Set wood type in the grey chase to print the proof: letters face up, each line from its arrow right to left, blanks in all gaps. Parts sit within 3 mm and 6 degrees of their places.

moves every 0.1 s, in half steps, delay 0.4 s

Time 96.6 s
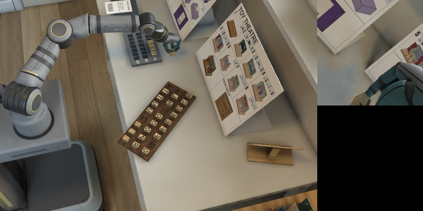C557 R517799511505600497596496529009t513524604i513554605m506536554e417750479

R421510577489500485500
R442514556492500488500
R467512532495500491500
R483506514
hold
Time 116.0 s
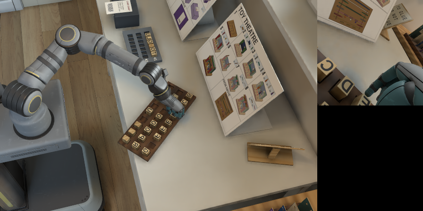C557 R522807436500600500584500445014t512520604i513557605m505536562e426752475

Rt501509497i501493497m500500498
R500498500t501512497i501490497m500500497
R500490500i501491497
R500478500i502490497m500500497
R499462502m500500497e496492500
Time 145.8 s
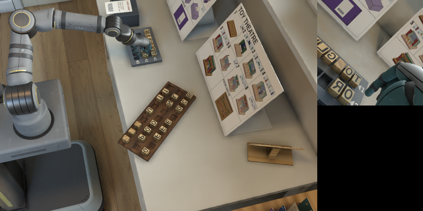C557 R488800502503600501598496517014t513521604i513559605m505537562e385743482

R497500355499538502500e514492497
R497500355499538502500e522492499
R497500355499538502500e529492499
R496500357501538503500e538492499
R496502357501538503500
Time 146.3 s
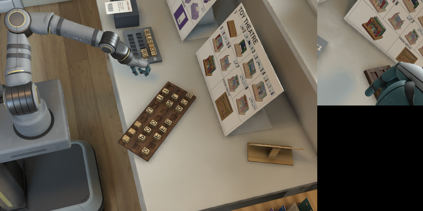C557 R488800475503600501600497492014t513521604i513559605m505537562e383740480

R496506357501538503500
R496510361499536502500
R497516386499532502500
R497518416499526502500
R499514452
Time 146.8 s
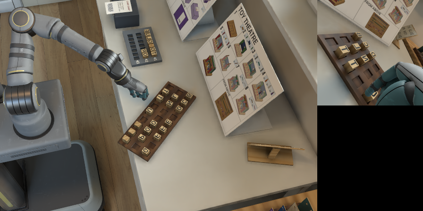C557 R487800447501600501594499467014t513521604i513559605m505537562e389738480

R499508476
hold
hold
hold
R507508494500502500500t500498500i500501500e509510504
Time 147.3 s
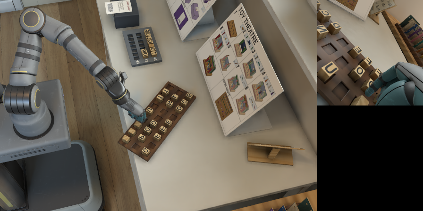C557 R487802427500600501586500449014t513521604i513559605m505537562e399736478

R510516491
R510520491
R508520492
R504516495
R501512498
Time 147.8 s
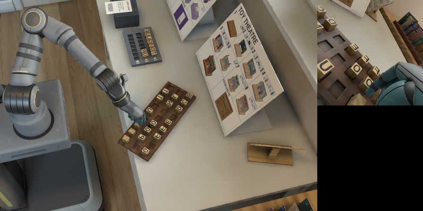C557 R487804425500600501585500447016t513520604i513559605m505537562e400737478

R501508498
hold
hold
hold
hold
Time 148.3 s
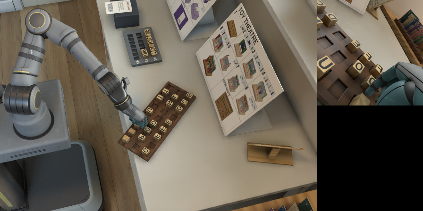C557 R488807424500600501585500447017t513519604i513560605m505537562e403738478

Rt500504500i500496500
hold
Rt500504500
Rt500503500i500496500
Rt500503500i500496500
Rt500499500i499500500
Rt500503499i500497499
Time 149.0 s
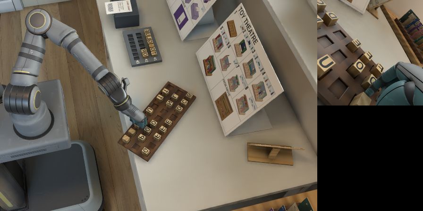C557 R488808424500600501585500447012t513522604i513557605m505537562e403738478

Rt500507498i501493498m500500497
Rt501510497i502490497
hold
R500494500t501510498m500500497
R500484500
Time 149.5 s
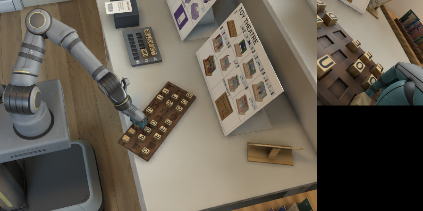C557 R488807424500600501585500447010t513523604i513555605m505537562e403738478

R502470501m500500497
R501454503m500500497
R501452518498496499500
R501460544496488498500
R500474576493480497500m500500498
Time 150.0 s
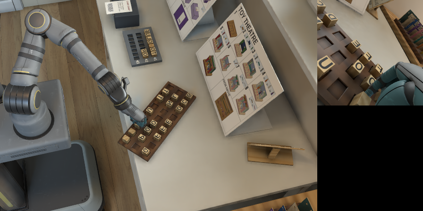C557 R488806424500600501585500447009t513524604i514554605m505537557e403737478

R499486604491474496500e433526519
R499492624491470496500e429534520
R499498634491468496500e430534516
R498500636492466494500e437532510
R498500638492466494500e442532508
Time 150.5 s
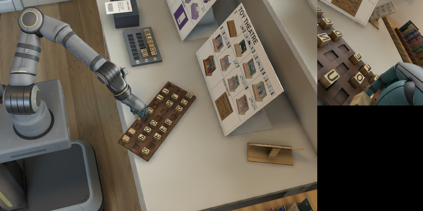C557 R488799431501600498588498452009t513524604i514554605m505537554e397738479

R498500638493466495500e452530506
R498500638493466495500e461530505
R498500638492466494500
R498500636492466494500
R498500638491466496500
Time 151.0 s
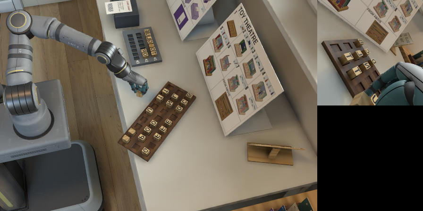C557 R488798457506600492596492473009t513524604i514554605m505537553e384744482

R498500636493466497500e493526506
R498500638493466495500
R498502636492466494500
R498502636492466494500
R498506636492466494500
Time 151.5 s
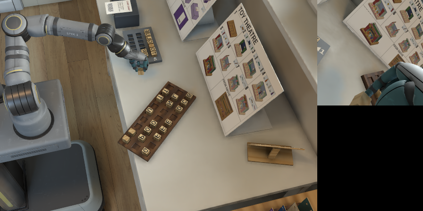C557 R487798482511599489599488494009t513524604i514554605m505537553e378750483

R498510621493468495500
R499514593495474496500e518522508
R500514561497482497500
hold
R501504513500494500500
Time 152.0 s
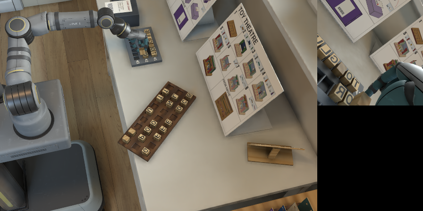C557 R487799511518597485597485519009t513524604i514554605m505537553e379755485

hold
hold
hold
hold
R500508496503504499500
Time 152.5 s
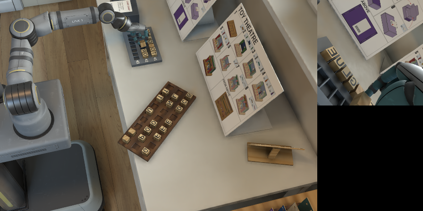C557 R486801521521597485594484529009t513524604i514554605m505537553e381758486

R501518494503506499500
R501524494
R502522496
R498518499
R497514501501502503500
R501512498508502512500
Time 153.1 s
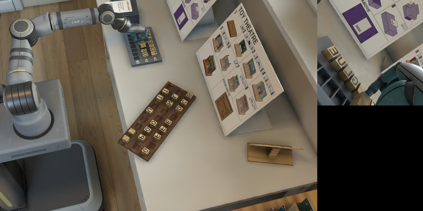C557 R486802521521597486595483528009t513524604i514554605m505537553e381759486

R505512493515500522500
R511514489523500532500
R514514488526500535500
R510512491521500528500
hold
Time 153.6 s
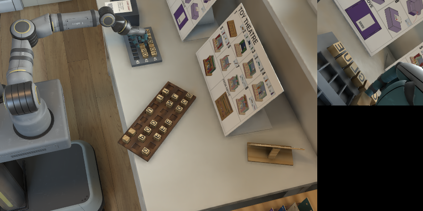C557 R486806521518598488595485526009t513524604i514554605m505537553e381760486

Rt502509498m500501499
hold
hold
Rt501507498i500493498
Rt500502499i500498499
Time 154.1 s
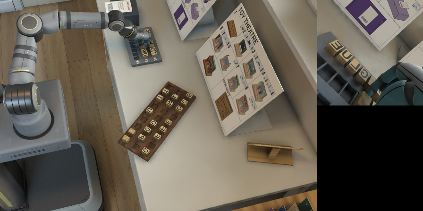C557 R487808520501600500597499525008t513525604i513555605m505537553e389751485

Rt500499500i500501500
Rt500499500i501501500
Rt500498500i500501500
Rt500499500i500501500
hold
hold
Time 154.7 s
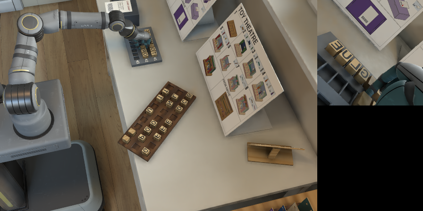C557 R487808520500600501597500525010t513524604i513556605m505538552e390750485

Rt500498500i500503500
hold
hold
Ri500503500
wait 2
Ri500503501
